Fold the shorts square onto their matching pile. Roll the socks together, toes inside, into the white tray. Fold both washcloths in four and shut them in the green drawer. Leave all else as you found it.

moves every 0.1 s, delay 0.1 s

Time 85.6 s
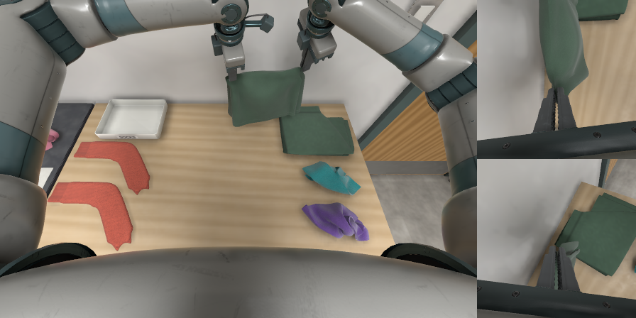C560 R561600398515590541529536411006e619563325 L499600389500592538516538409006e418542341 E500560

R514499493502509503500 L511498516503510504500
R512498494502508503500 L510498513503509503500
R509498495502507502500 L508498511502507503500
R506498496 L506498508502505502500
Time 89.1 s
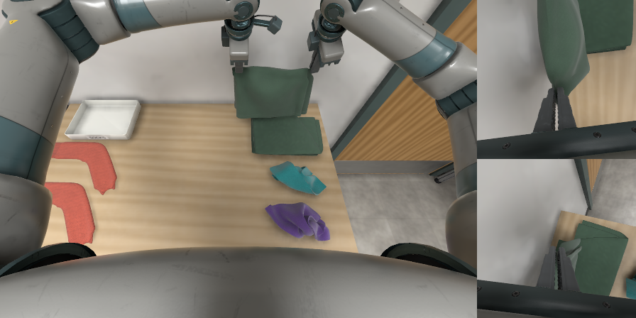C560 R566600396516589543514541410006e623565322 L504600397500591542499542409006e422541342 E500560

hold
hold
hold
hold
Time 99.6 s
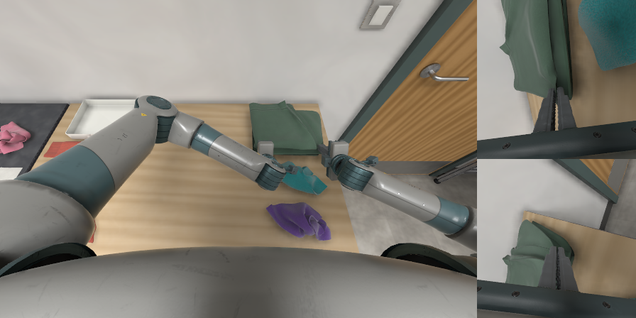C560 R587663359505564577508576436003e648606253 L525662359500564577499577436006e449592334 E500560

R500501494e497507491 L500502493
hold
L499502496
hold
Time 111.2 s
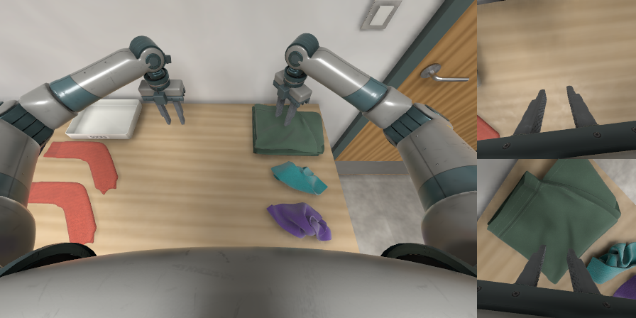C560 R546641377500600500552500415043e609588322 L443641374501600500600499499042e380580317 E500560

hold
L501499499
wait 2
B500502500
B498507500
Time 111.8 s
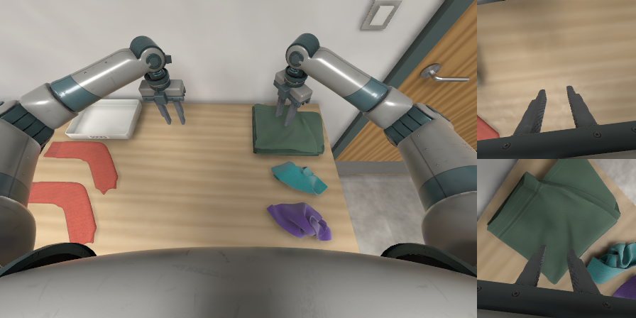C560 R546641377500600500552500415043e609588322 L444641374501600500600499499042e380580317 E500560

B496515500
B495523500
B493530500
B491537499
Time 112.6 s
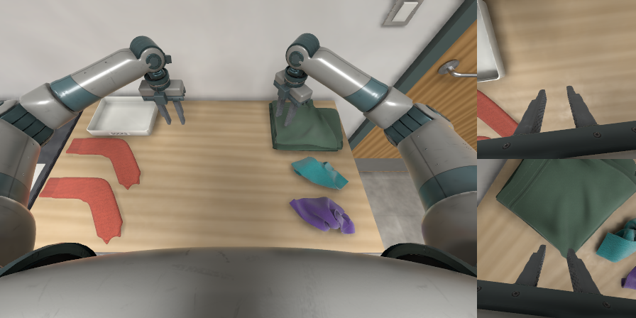C560 R546641377500600500552500415043e606588321 L443641374500600500600500499042e377580316 E500560

L499499499 B485562499
B485565499
B484567500
B483568499
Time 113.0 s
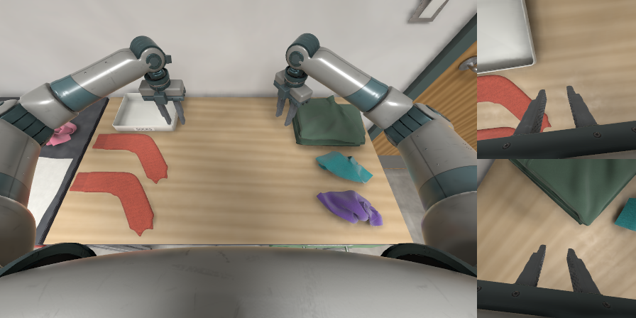C560 R546641377500600500552500415043e610588322 L444641374501600500600499499042e380580317 E500560

B483568499
B484568499
B485566500
B485563500
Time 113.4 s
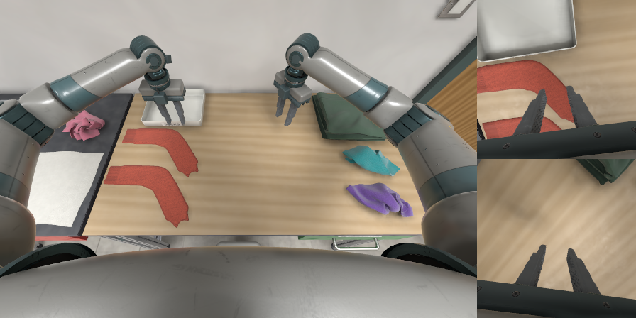C560 R547641377500600500552500415043e610588322 L444641375501600500600499499042e381580317 E500560

B486559499
B487555499
B488550500
B489544500
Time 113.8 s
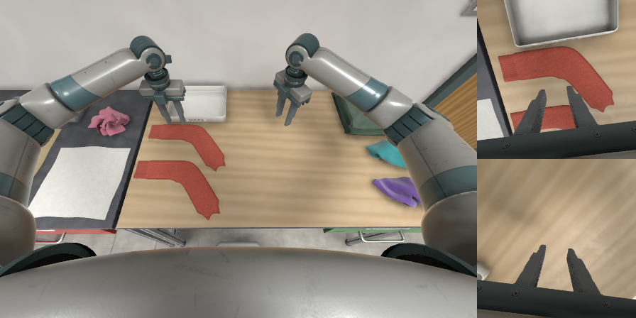C560 R547641377501600500552500415043e608588321 L444641374501600500600499499042e378580316 E500560

B491538499
B492532499
B494524500
B496516500
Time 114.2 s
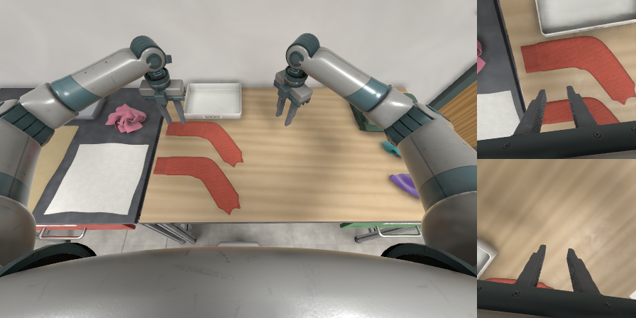C560 R547641377501600500552500415043e610588322 L444641375501600500600499499042e380580317 E500560

B498508500
hold
hold
hold
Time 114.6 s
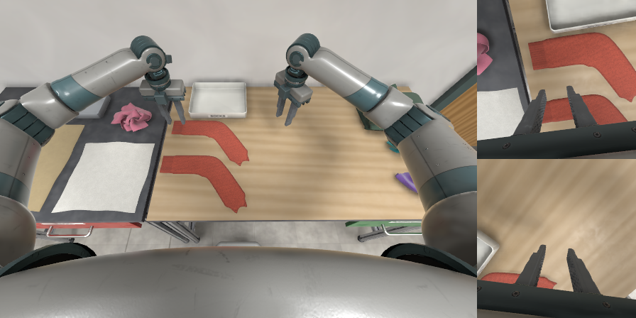C560 R547641377500600500552500415043e610588322 L444641375501600500600499499042e381580317 E500560

hold
hold
R496500497 L499501500
R493503495 L499503502
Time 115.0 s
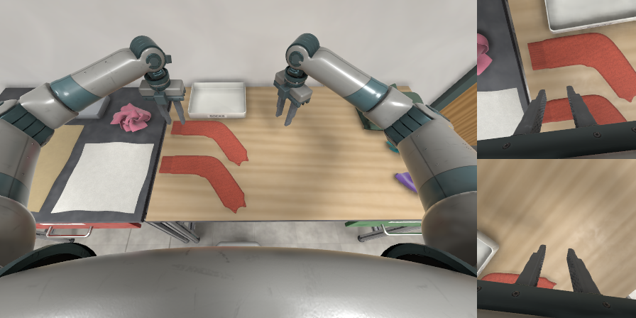C560 R546641377500600500552500415043e610588322 L444641374501600500600499499042e380580317 E500560

R486507491 L498506506
R479511487 L496510509
R471514483500499500500 L494514512
R465517480 L492517514
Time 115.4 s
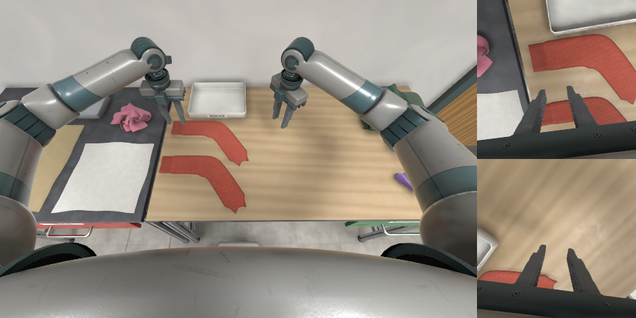C560 R541644374500600500552500415043e606592322 L442644377501600500600499499042e381581317 E500560

R460519477500499500500 L491520515
R457521476500499500497 L491521517
R456523475500498500497 L491523518501499500500
R456524475 L491523518
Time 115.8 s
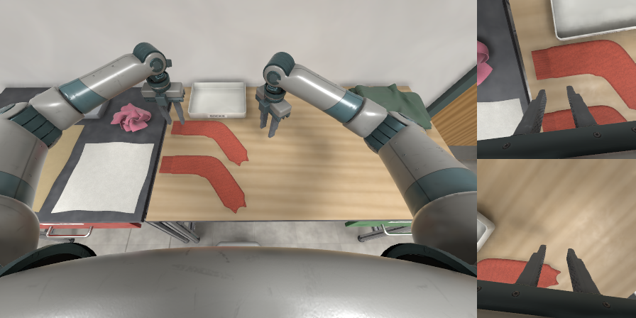C560 R527651367501600500553499415040e597598323 L440651383501600499600499499042e384583318 E500560

R457524475e471517499 L491524518
R460524476500499501500 L492524517
R464523479 L493523515
R469522482 L494522512501500501497
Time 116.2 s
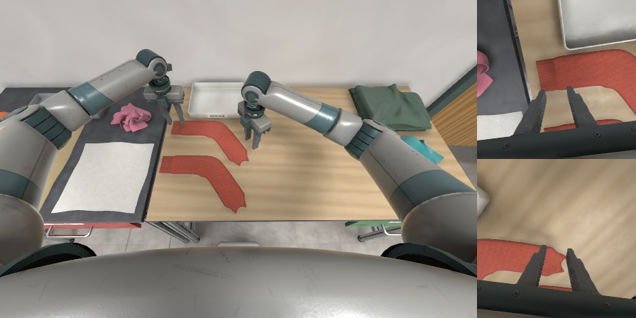C560 R513659359501600500555499416040e587604322 L437660389501600499600499500042e388586319 E500560

R476520486 L495519509501500501497
R483518490501499500500 L497517506
R490516493 L500515504
R495515495 L500514502
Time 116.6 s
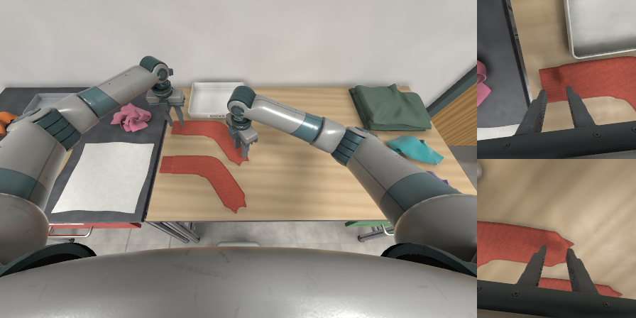C560 R504667354501600500555500417040e582608320 L435667393500600500600500500039e391589320 E500560

R497513498 L501513500
R499513499500500501500 L501512500
R499510499 L501510499
R500507498 L501507499
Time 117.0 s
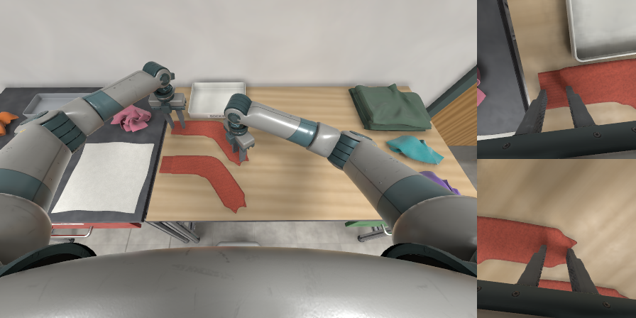C560 R503672354500600500556500417040e581610319 L435672393500600500600500500039e392591320 E500560

R501503499 L501503499
R501501499
hold
hold
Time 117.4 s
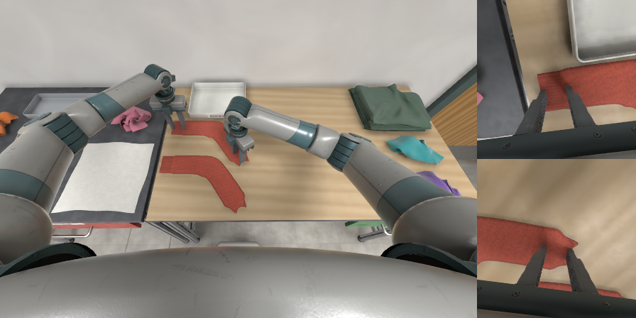C560 R503673354500600500556500417040e581611319 L435673393500600500600500500039e393591320 E500560

hold
R500500500500500500492 L502500499500500500494
R500500501500500500490 L503500499500500500490
R499500502 L504501499
R499500502500500500492 L504500499500500500493
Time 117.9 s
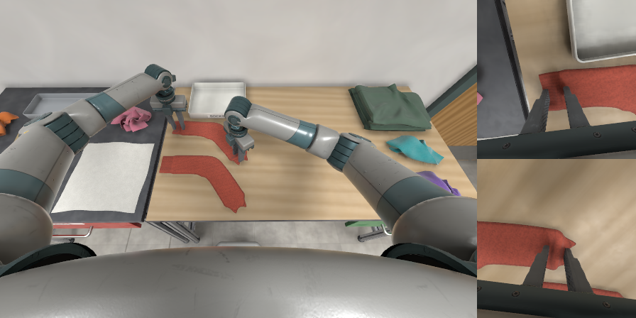C560 R503673355500600500556500417030e580611319 L435673393500600500600500500029e393591320 E500560

R499500502 L504500499
R499500502500500500497 L504500499500500500497
R499500502 L504500499
R499500502500500500493 L504500499500500500493
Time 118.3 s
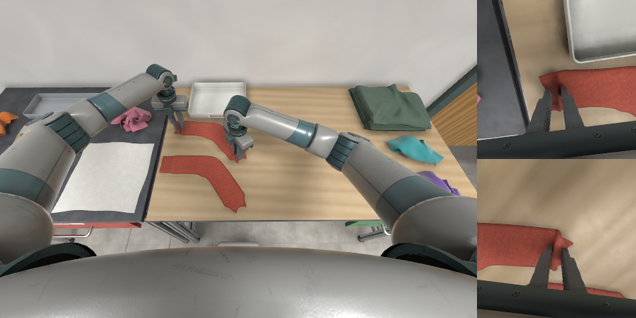C560 R503673355500600500556500417019e580610320 L436673393500600500600500500019e394591321 E500560

R499500502 L504500499
R499500502500500500497 L504501499500500500497
R498500502 L504501499
R498500502500500500497 L504500499500500500496
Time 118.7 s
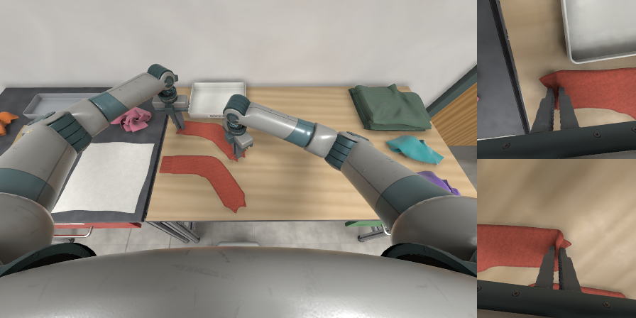C560 R502673356500600500556500417009e579610320 L437673393500600500600500500010e394591321 E500560

L504500499
R499500502 L504500498
R499500502 L504500498
R498500502 L504501498
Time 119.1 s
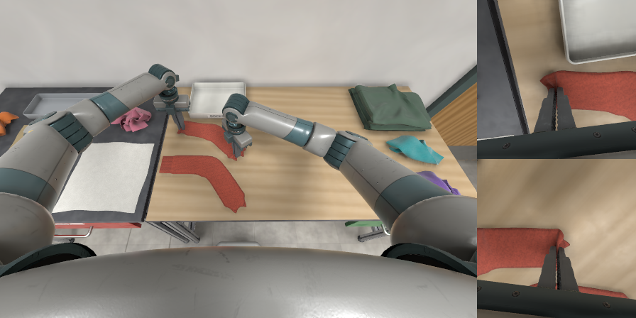C560 R501673357500600500556500417004e578610320 L438673393500600500600500500005e395592321 E500560

hold
hold
L502500499
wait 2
R501498498 L501498498
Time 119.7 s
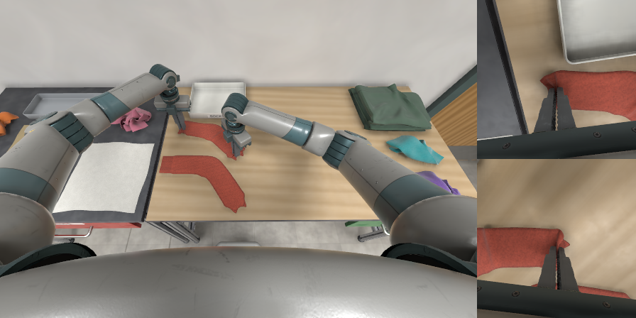C560 R501673358500600500556500417004e577610320 L439673393500600500600500500005e395592321 E500560

R501495496 L501496496
R500491494 L501491493e495495500
R500487491e502495504 L500486490
R500483489 L499483489
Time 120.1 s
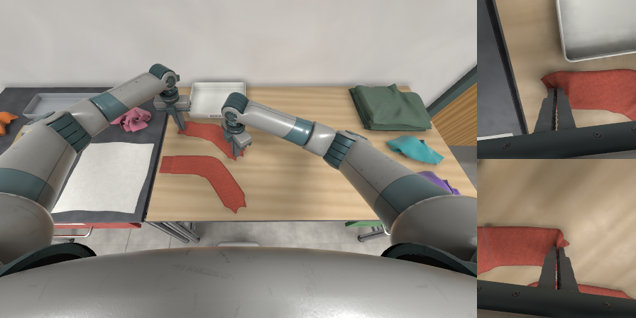C560 R501671356500600500556500417004e578609320 L439671391500600500600500500004e393590320 E500560

R500482487 L499482487
R500484485 L500484485
R499486484 L500485484
R499489482 L500488482
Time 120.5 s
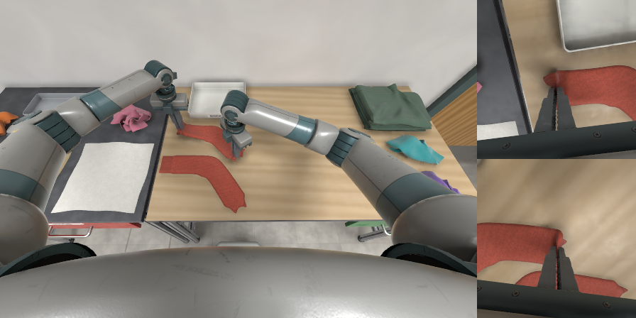C560 R501665351500600500556500417004e579608321 L439665387500600501600500500004e388589318 E500560

R499490479 L500490479
R499492476e503497501 L499492475
R499493472e505492504 L498493471
R499494469e505494503 L498493469
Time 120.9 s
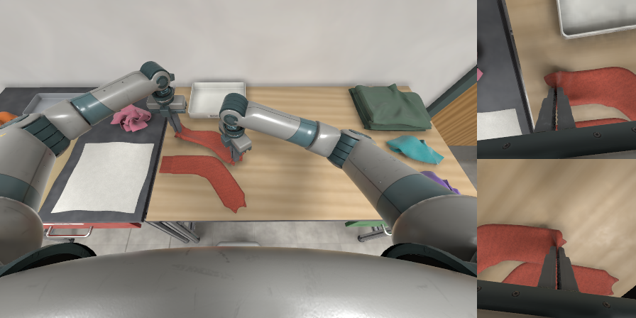C560 R500663344500600501556500417004e581608321 L438663379500600501600500500004e383588314 E500560

R499494468e503500499 L498494468
R499496468e500506496 L499496468
R499497469e499508495 L499497470
R499500471e498509494 L499499471
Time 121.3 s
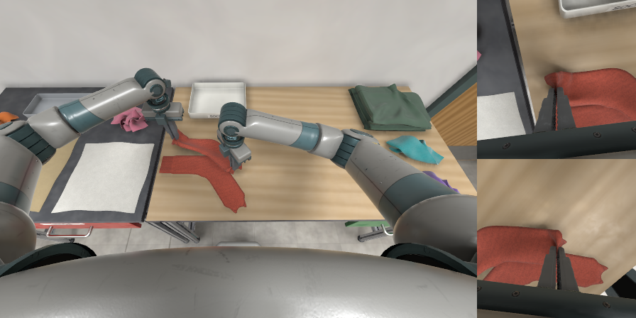C560 R499661334500600501556500417004e582609320 L437661369500600501600500500004e377589309 E500560

R499502472e498509493 L498501472
R499505472e498510492 L499505472
R499507471e498511491 L499507472
R499509472 L499510471
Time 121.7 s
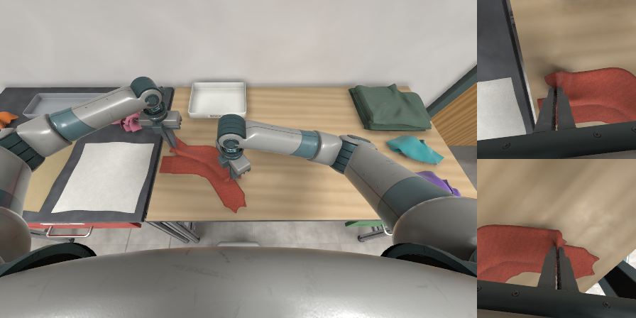C560 R498663324500600500556500417004e581613317 L437663360500600501600500500004e372589304 E500560

R499511472 L499511472
R499512473 L498512473
R499513475 L499512475
R499512478 L499511478
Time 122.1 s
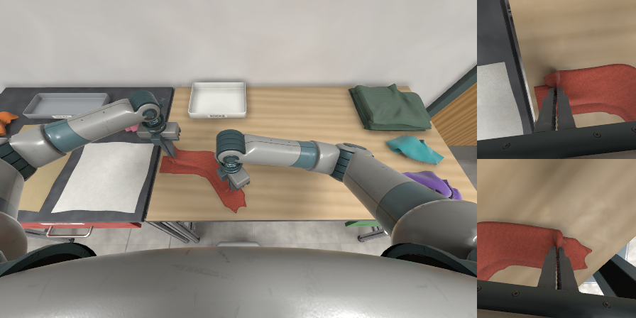C560 R498667315500600500556500417004e581617314 L436668350500600500600500500004e369591299 E500560

R499510481 L499510481
R500508486 L500507486
R501506490 L501505490
R501503494
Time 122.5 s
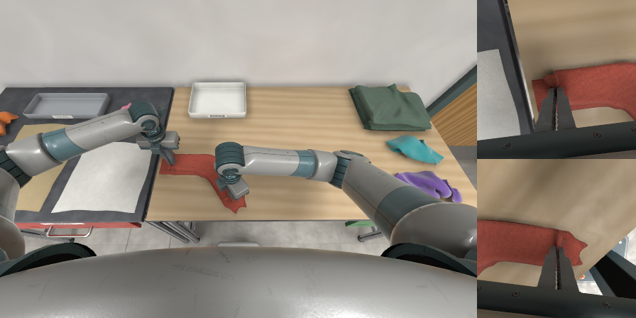C560 R497670310500600500556500417004e580620311 L436670346500600500600500500004e367593296 E500560

L501501497
hold
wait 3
R500499498 L501499497
R500499496 L501499495
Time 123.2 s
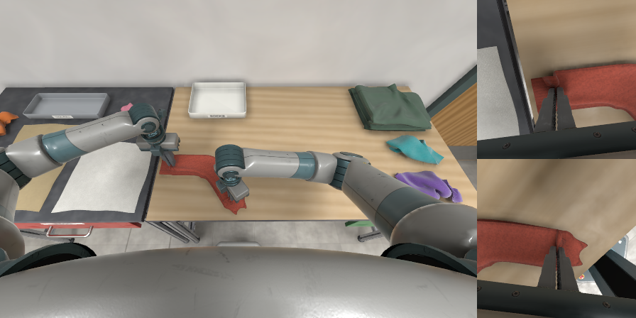C560 R497670310500600500556500417004e580621310 L435671345500600500600500500004e367593296 E500560

R500499494 L501499493
R500500494 L501499493
R500501496 L500500495
R501502498 L500502497
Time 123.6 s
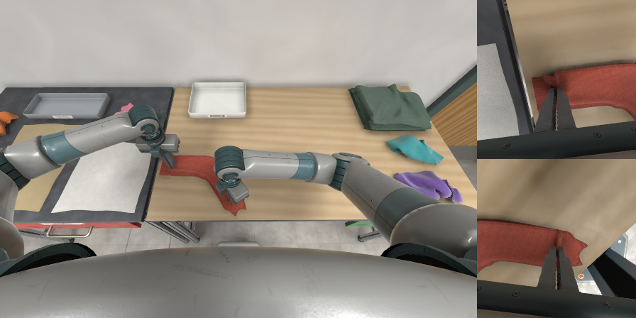C560 R497671308500600500556500417004e580621310 L436671344500600500600500500004e366593295 E500560

R501503500 L501503499
R501504501 L501504500
hold
hold
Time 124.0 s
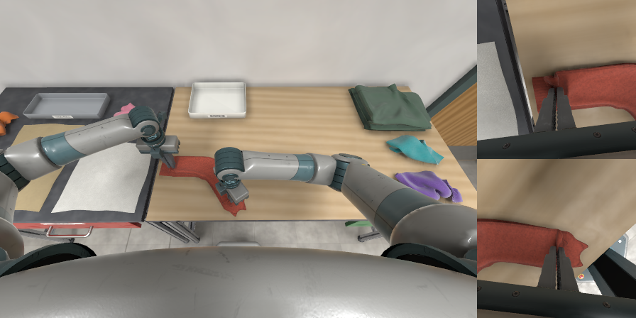C560 R497672309500600500556500417004e580622309 L435672344500600500600500500004e367594295 E500560

hold
hold
hold
R502500500
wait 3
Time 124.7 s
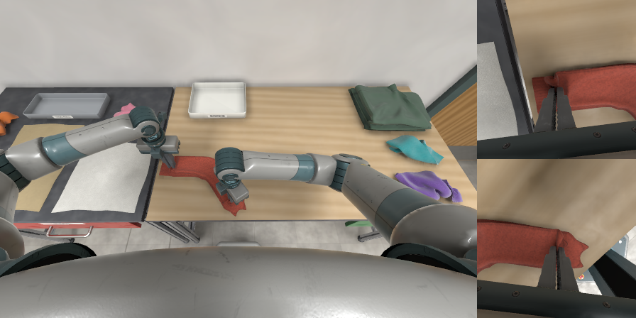C560 R497672309500600500556500417004e580622309 L435672344500600500600500500004e367594295 E500560

R502500498500500500506 L499500500500500500506
R502500497500500500512e501498502 L498500500500500500512
R503500496 L497500499
R503499496500500500506 L496499499500500500506
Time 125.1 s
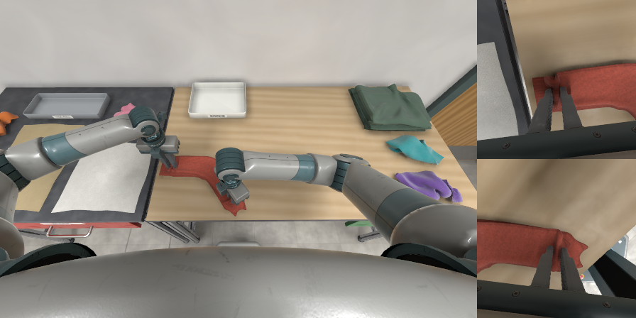C560 R497672308500600500556500417016e581621310 L435672344500600500600500500016e366593295 E500560

R503500495 L496499499
R503500495500500500506 L496499499500500500506
R504500495 L497500499
R504500495500500500506 L497500499500500500506
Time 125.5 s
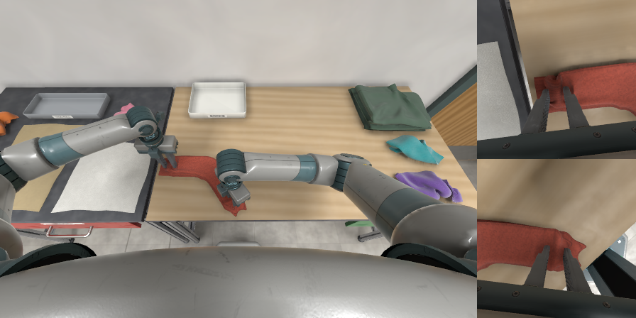C560 R498672307500600500556500417028e581621309 L433672344500600500600500500028e365593294 E500560

R504500495 L497499499
R503500496500500500506 L496499499500500500506
R503499496 L496499499
R503499496 L496500499
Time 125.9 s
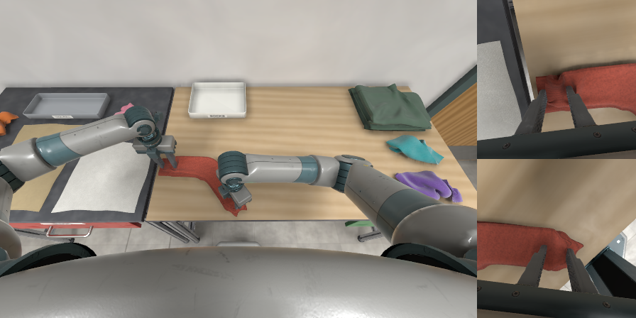C560 R499672306500600500556500417040e582622309 L432672344500600500600500500040e364592293 E500560

hold
hold
hold
hold
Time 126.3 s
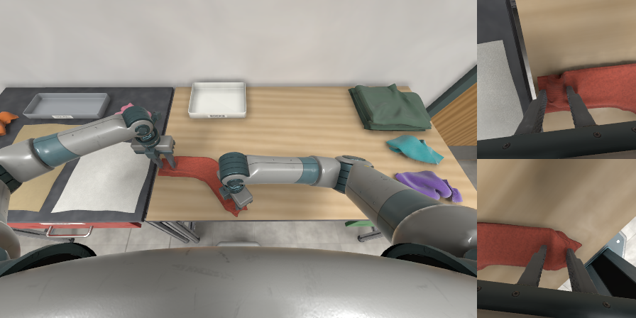C560 R500672305500600500556500417040e583622308 L431672344501600500600499500040e364592293 E500560

R501499498 L500497500e500496503
R502497498 L500493500
R502495496 L501488499
R503493496 L501484499
R504491495 L501481499
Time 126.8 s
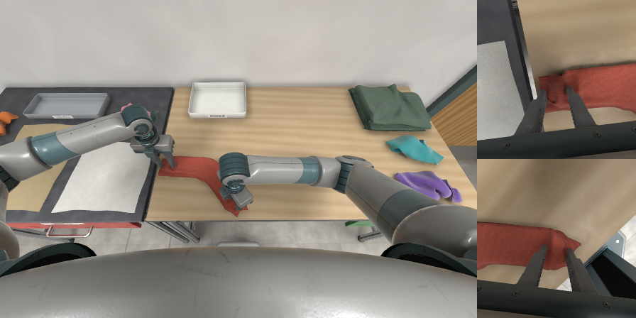C560 R500671304500600500556500417040e583622308 L431670344500600500600500500040e363590293 E500560

R504491495 L501479499
R504491494 L501479499
R504491495 L501480499
R503493496 L501484499
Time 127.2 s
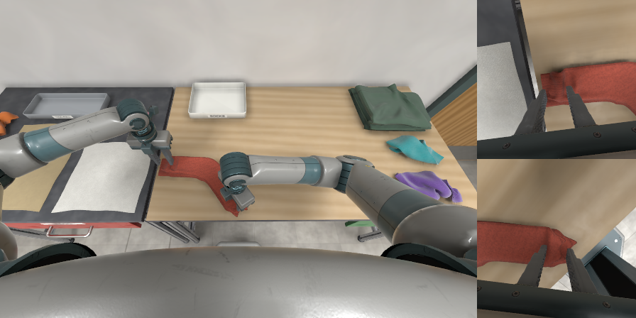C560 R501668303500600500556500417040e583622308 L431663344500600500600500500040e362587294 E500560

R502494497 L501488499
L501493499
R501498498
hold
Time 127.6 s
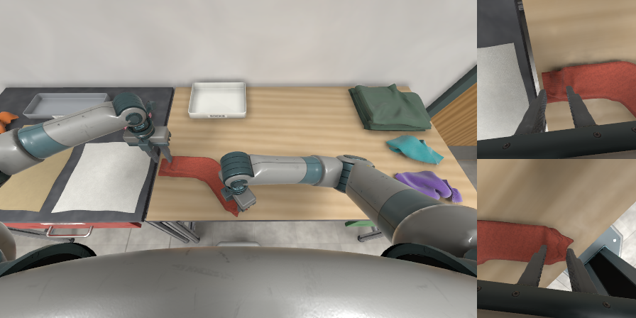C560 R502667302500600500556500417040e583622309 L431660344500600500600500500040e362586294 E500560

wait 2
R501500500 L502497499500500499500
R501501500501500500504 L503494500501500498504
R500503501502500501500 L504489500501500496500
R499504501502500502503 L505485501500500493504
